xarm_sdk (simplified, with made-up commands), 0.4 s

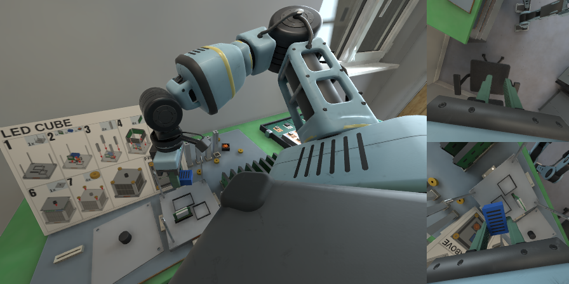R 410 -224 947, 0 0 -100, -61 79 0, 36. L 346 381 1083, 0 0 -100, -97 25 0, 26. Base. Head -55 38. Camera 179 -71 1276, 45 -65 -62, -82 -57 0
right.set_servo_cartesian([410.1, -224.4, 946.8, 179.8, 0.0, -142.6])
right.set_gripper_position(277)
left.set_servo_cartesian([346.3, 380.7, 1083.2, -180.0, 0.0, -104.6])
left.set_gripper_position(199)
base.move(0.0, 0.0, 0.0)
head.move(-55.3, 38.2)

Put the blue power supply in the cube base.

right.set_servo_cartesian([403.7, -205.2, 875.7, 179.8, 0.5, -120.5])
right.set_gripper_position(3)
left.set_servo_cartesian([346.3, 380.6, 1083.3, -179.9, -0.1, -104.6])
base.move(0.0, -0.1, 0.0)
